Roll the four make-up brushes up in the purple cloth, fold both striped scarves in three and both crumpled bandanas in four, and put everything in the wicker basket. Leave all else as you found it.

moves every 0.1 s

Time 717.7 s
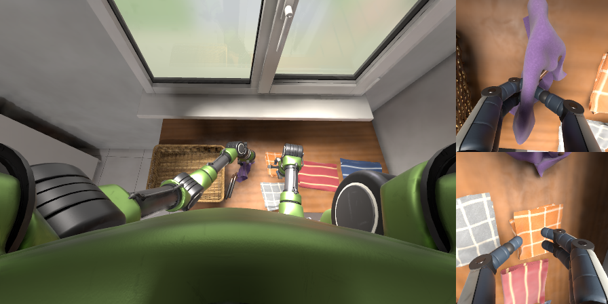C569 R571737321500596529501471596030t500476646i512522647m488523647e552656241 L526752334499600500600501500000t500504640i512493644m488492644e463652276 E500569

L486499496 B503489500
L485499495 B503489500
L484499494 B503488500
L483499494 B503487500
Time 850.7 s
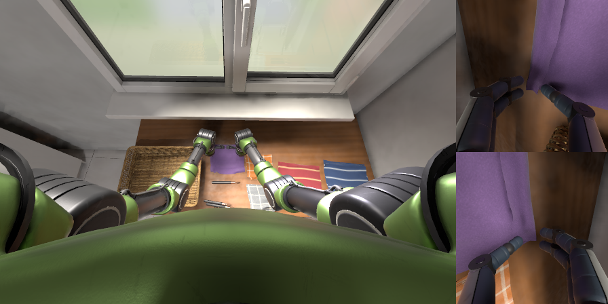C569 R519749360500586551500449586031t500475645i512524647m488522646e547653275 L474749361500586550500550414032t500526645i512476646m488477646e451654273 E500569

R500500504501500500500t500496500i500505500 L500500504502500500500t500504500i500495500m500494500
R501500505502500500500 L500500506m500499500
R500499507 L500499508502500500500
R500499509502500500500 L500499509502500500500
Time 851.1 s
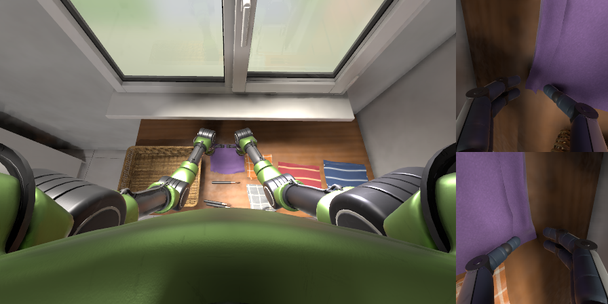C569 R519749363500585552500448585036t500473645i512526646m488526647e546653276 L474749363500585552500552415036t500527645i512474646m488474647e451654275 E500569

R500499512503500500500 L500499511503500500500
R500499513503500500500 L500499512503500500500
R501499513503500500500 L500499514503500500500
R500498514504500500500 L500498514503500500500
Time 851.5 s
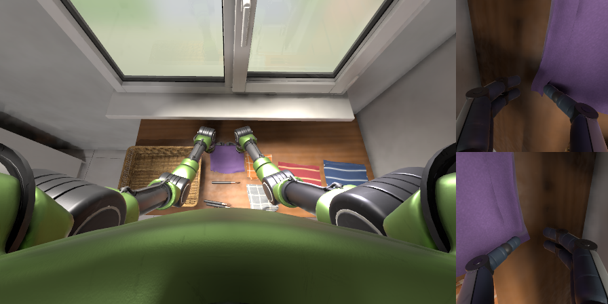C569 R519749367500584554500446584036t500473645i512526646m488526647e545652279 L474749367500584555500555416036t500527645i512474646m488474647e452653278 E500569

R500498514504500499500 L500498515503500500500
R500498515504500500500 L500498514504500500500
R500499514503500500500 L500499514504500500500
R500498514503500500500 L500498514
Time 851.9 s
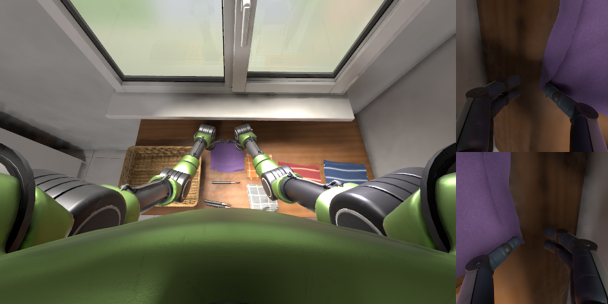C569 R519749373500581558500442581036t500473645i512526646m488526647e544651283 L474749373500581558500558419036t500527645i512474646m488474647e453652281 E500569

R500499512 L500499512503500500500
R500498510502500500500 L500498510
R500498507 L500499506
hold
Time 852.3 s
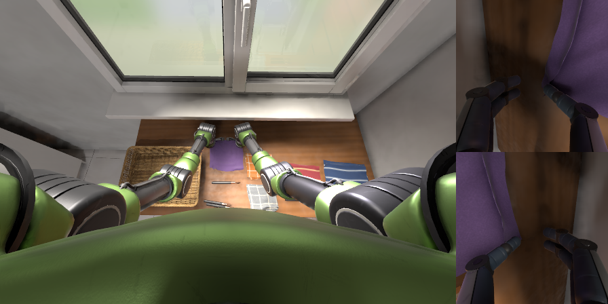C569 R519748376500580560500440580036t500473645i512526646m488526647e543649286 L474748376500580560500560420036t500527645i512474646m488474647e454650284 E500569

L500499500
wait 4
R500499499
hold
R500499498
hold
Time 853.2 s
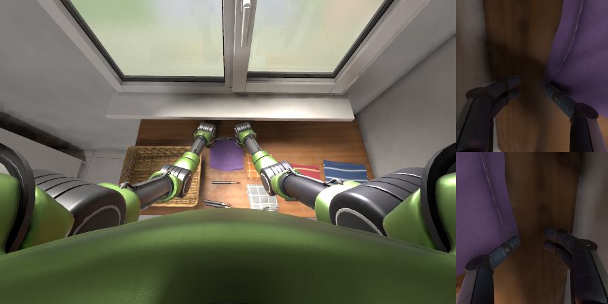C569 R519748376500580560500440580036t500473645i512526646m488526647e543649286 L474748377500580560500560420036t500527645i512474646m488474647e454650285 E500569

hold
hold
R500490498 L500490498t500497500i500503500m500503500
R501482496499500500500 L501482496499500500500i500501500
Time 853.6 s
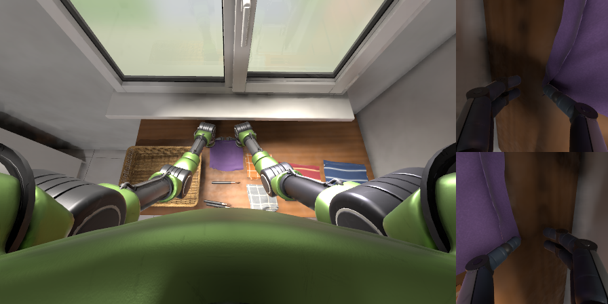C569 R519747376500580560500440580036t500473645i512526646m488526647e544650285 L474747376500580560500560420034t500526645i512475646m488475647e454650284 E500569

R503476492497500500500 L503475491496500500500t500490497i500507498m500508498
R506475487496500500500 L506475484494500500500t500498500i500501500m500502500
R514479478494500500500 L510478472491500500500t500492498i500506499m500506498
R521483471492500500500 L515483459488500500500t500504502i500499502m500498501
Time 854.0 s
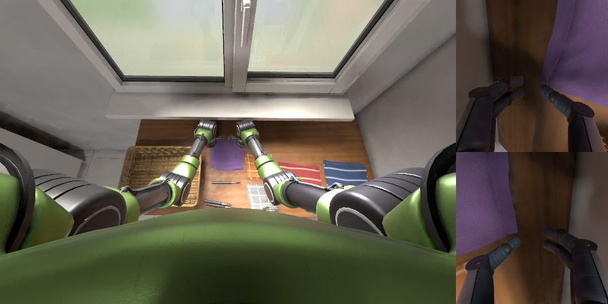C569 R522739371500583555500445583036t500473645i512526646m488526647e546652279 L476739370500585553500553415022t500519644i512479645m488480645e453652278 E500569

R528488465491500500500 L519487448486500500500i500499501
R530491462491500500500 L522490442486500500500
R529494462492500500500 L521494441486500500500
R526496464493500500500 L520498442486500500500
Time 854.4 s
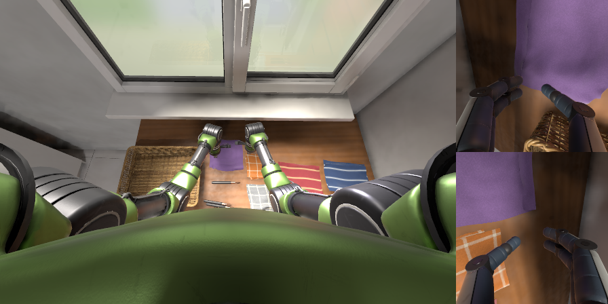C569 R532736358500589546500454589036t500473645i512526646m488526647e551655268 L483736351500592539500539408030t500524646i512477646m488478647e451655269 E500569

R522497467494500499500 L518501444486500500500
R520498469495500499500 L517502446486500500500
R518498470495500499500 L516504446485500500500
R517499471495500500500 L516505446485500500500
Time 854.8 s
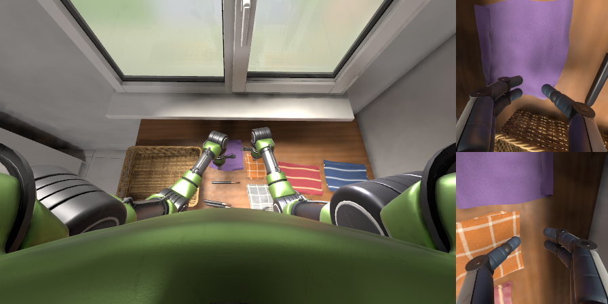C569 R538736349500591541500459591036t500473645i512526646m488526647e554656260 L489737334499597525500525403030t500524646i512477646m488478647e450656263 E500569

R516499471495500500500 L514507446485500499500
R514499472496500500500 L513508447486500499500
R512499474496500500500 L509511450487500499500
R510499476 L507514454489500500500
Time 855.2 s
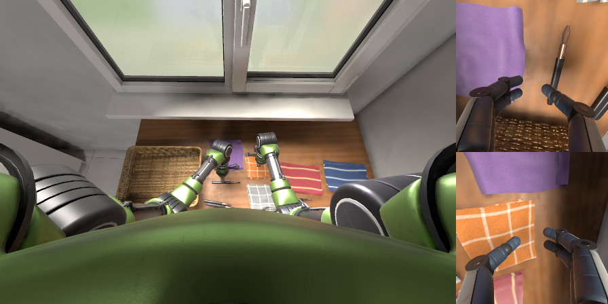C569 R543736340500593537500463593036t500473645i512526646m488526647e555656253 L493740316500600509500509400030t500524646i512477646m488478647e449656259 E500569

R507500480 L504515463491500500500
R505500485499500499500 L502514472494500500500
L501509484
R501499496499500500500 L500504492498500499500
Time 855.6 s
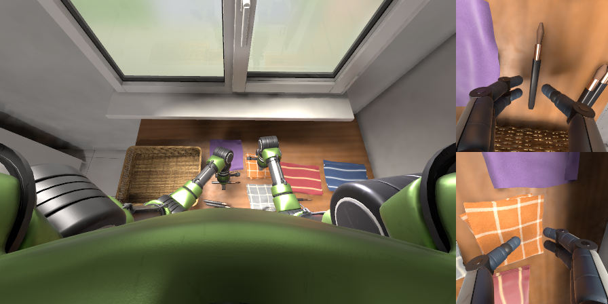C569 R545736334500594535500465594036t500473645i512526646m488526647e555656248 L494745305499600501500501400030t500524646i512477646m488478647e448656258 E500569

hold
hold
L500499499500500500500
hold
L500501499
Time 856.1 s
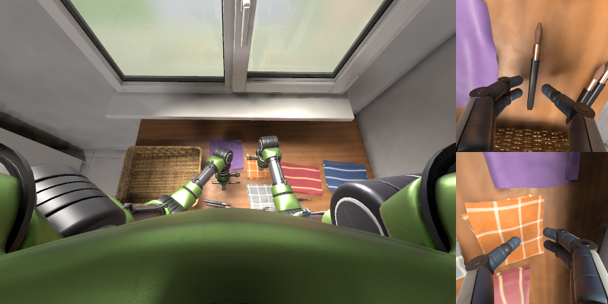C569 R545736334500594534500466594036t500473645i512526646m488526647e555656248 L494745305500600500500500400030t500524646i512477646m488478647e448656257 E500569

L500503499
L500506500
L500510500
L500512499
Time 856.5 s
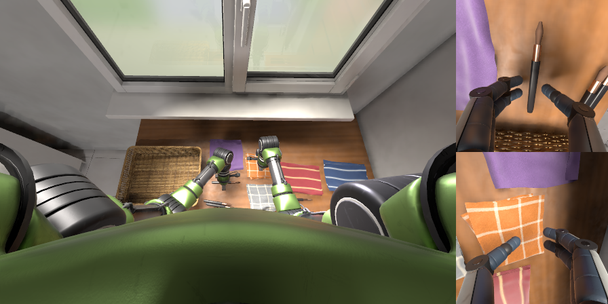C569 R545736334500594534500466594036t500473645i512526646m488526647e555656248 L494748305500600500500500400030t500524646i512477646m488478647e448656258 E500569

L499514499
L499512499
L500510499
L500506499
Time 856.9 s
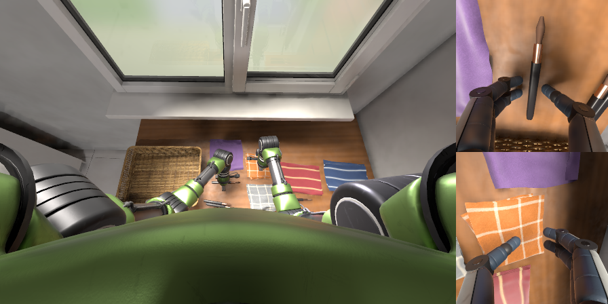C569 R545736334500594534500466594036t500473645i512526646m488526647e555656248 L494752305500600500500500400030t500524646i512477646m488478647e450656260 E500569

hold
hold
hold
Lt500495500i500504500m500504500
Lt500494500i500505500m500505500
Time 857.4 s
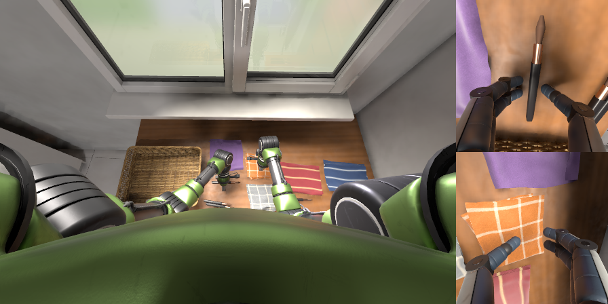C569 R545736334500594534500466594036t500473645i512526646m488526647e555656248 L494752305500600500500500400028t500523646i512478646m488478647e450656260 E500569

L500500500t500494500m500505500
Lt500494500i500505500m500505500
Lt500494500i500505500m500505500
Lt500494500i500505500m500505500
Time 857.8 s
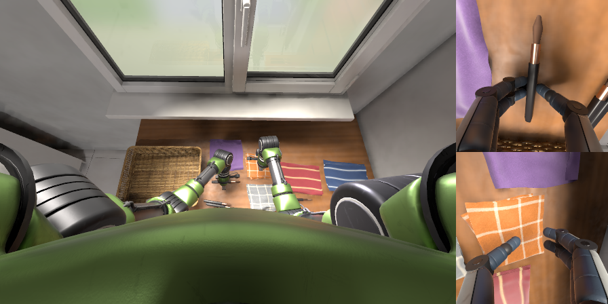C569 R545736334500594534500466594036t500473645i512526646m488526647e555656248 L494752305500600500500500400015t500516646i512484647m488484647e450656261 E500569

Lt500499500i500505500m500502500
Lt500496498i500502499m500503499
Lt500489495i500506497m500507497
Lt500483492i500510495m500511495
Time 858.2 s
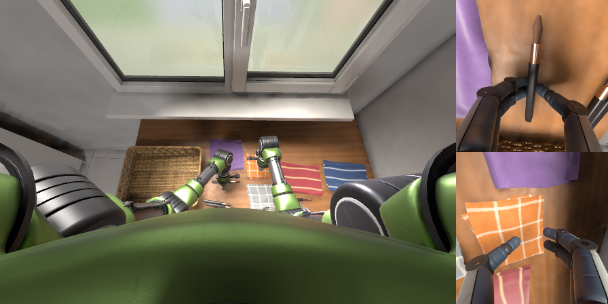C569 R545736334500594534500466594036t500473645i512526646m488526647e555656248 L494752305500600500500500400012t500514646i512485647m488485647e450656261 E500569

Lt500483492i500512495m500512495
hold
Lt500485493
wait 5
L500494501
L500488504501500500500
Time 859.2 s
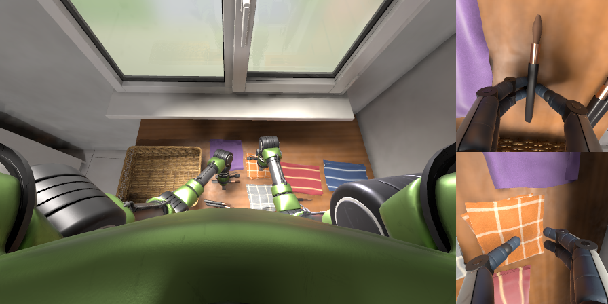C569 R545736334500594534500466594036t500473645i512526646m488526647e555656248 L494751305500600500500500400010t500513645i512486646m488486646e450656260 E500569

L500483510502500500500
L501483515503500500500
L502487522504500500500
L502493528505500500500
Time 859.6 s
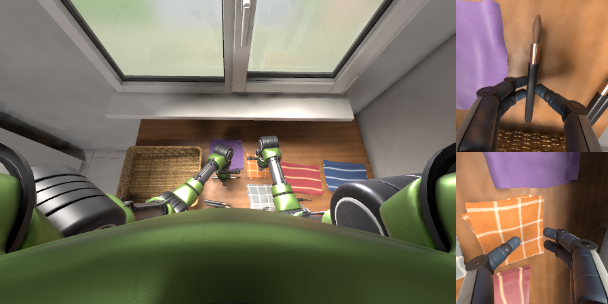C569 R545736334500594534500466594036t500473645i512526646m488526647e556656248 L495746311500600504500504400009t500512645i512486646m488486646e450656261 E500569

L502497534506500500500
L502498537507500500500
L503498540507500500500
L503498542507500501500
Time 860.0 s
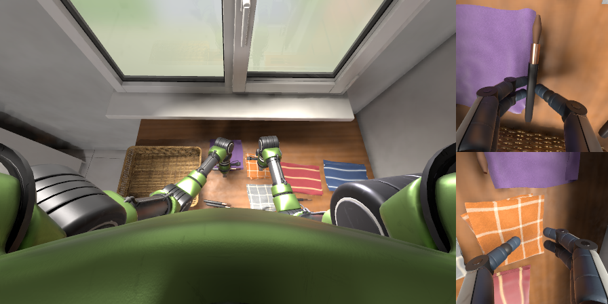C569 R545736334500594534500466594036t500473645i512526646m488526647e555656248 L496746324500599511500511401009t500512645i512486646m488486646e453655267 E500569

L503499542507500500500
L502499542507500500500
L502499541506500500500
L502500539506500500500
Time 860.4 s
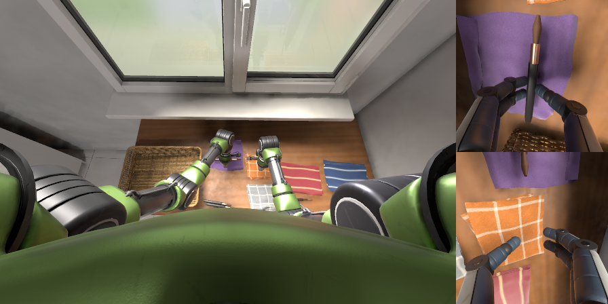C569 R545736334500594534500466594036t500473645i512526646m488526647e555656248 L496746337500598517500517402009t500512645i512486646m488486646e458653276 E500569

L501506537505500500500
L501512532504500500500
L500514522
L500513511
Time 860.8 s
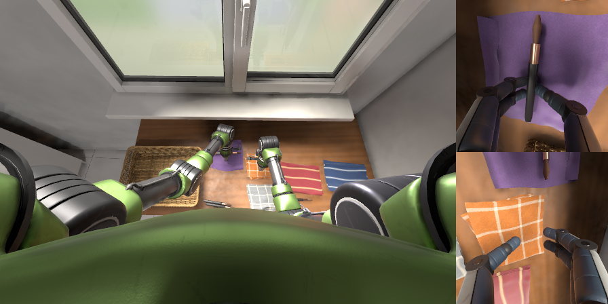C569 R545736334500594534500466594036t500473645i512526646m488526647e555656248 L497750349500598522500522402009t500512645i512486646m488486646e462648287 E500569

L499509503
hold
Lt500486495m500513495
hold
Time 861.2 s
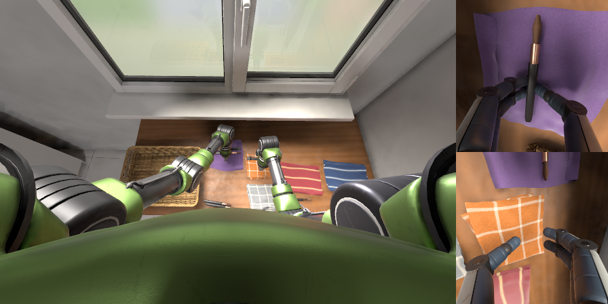C569 R545736334500594534500466594036t500473645i512526646m488526647e555656248 L497752350500597522500522403010t500513645i512486646m488486646e464647290 E500569

hold
Lt500493497i500506498m500506498
Lt500500499i500501500m500501500
L500499499t500501500i500499500m500499500
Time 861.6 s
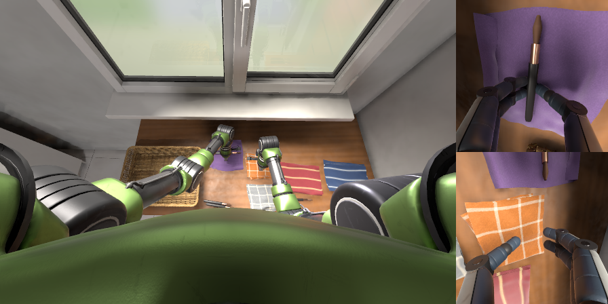C569 R545736334500594534500466594036t500473645i512526646m488526647e555656248 L497752350500597522500522403011t500514645i512485646m488486646e464647290 E500569

Lt500502500i500497500m500497500
Lt500503500i500496500m500496500
Lt500509500i500492500m500492500
Lt500509500
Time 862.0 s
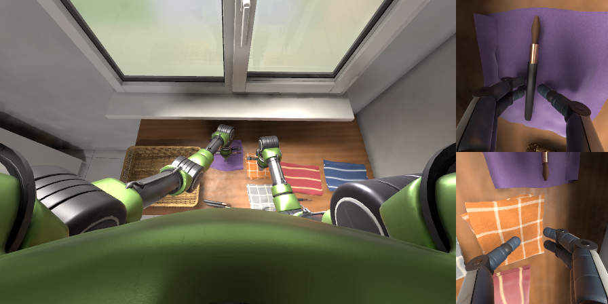C569 R545736334500594534500466594036t500473645i512526646m488526647e555656248 L497752350500597522500522403023t500519645i512479646m488480647e464647290 E500569

Lt500508500
Lt500506500
Lt500505501
Lt500505501
L499499499
Lt500505501
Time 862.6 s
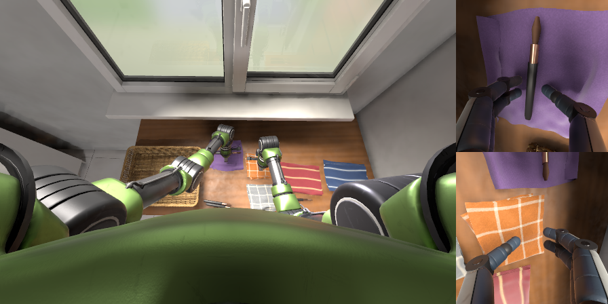C569 R545736334500594534500466594036t500473645i512526646m488526647e555656248 L497751350500598522500522402032t500525645i512476646m488476647e464647290 E500569

L499499499
L500499499
L500498499
Lt500502501
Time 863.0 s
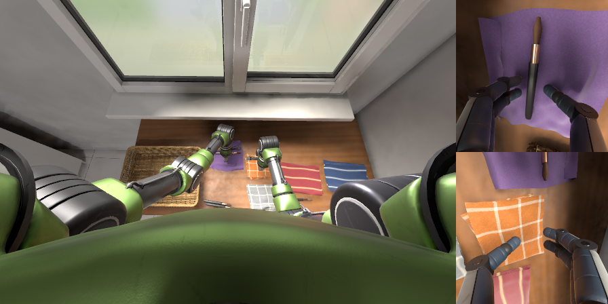C569 R545736334500594534500466594036t500473645i512526646m488526647e555656248 L497751350500598522500522402034t500528646i512476646m488476647e463647289 E500569

Lt500501501
Lt500498500
Lt500497500
hold
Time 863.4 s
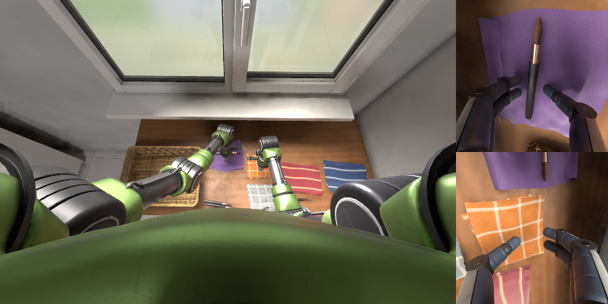C569 R545736334500594534500466594036t500473645i512526646m488526647e555656248 L497751350500597522500522403033t500526646i512476646m488476647e463647289 E500569

hold
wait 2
R499500499t500491500i500509500m500509500 L499494499501500500500t500508499i500492500m500492500
R498501500t500488500i500512500m500512500 L499488499t500514499i500486500m500486500
R497502500 L498481497501500500500t500512500m500487500
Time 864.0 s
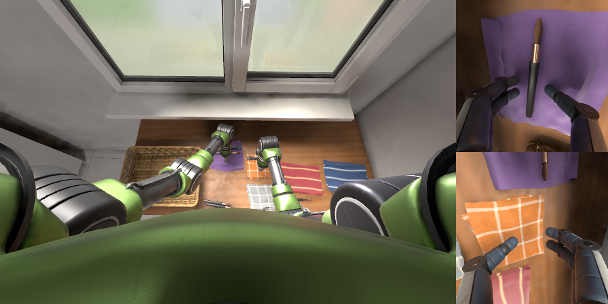C569 R545736334500594534500466594049t500466645i512532647m488532647e555656248 L497749350500597523500523403045t500532645i512470647m488470647e462648287 E500569

R495503501 L497478497502500500500
R491503502 L493483495503500501500
R487504502500500501500 L490489495504500501500t500501500
R482505502500500502500 L485493493504500501500
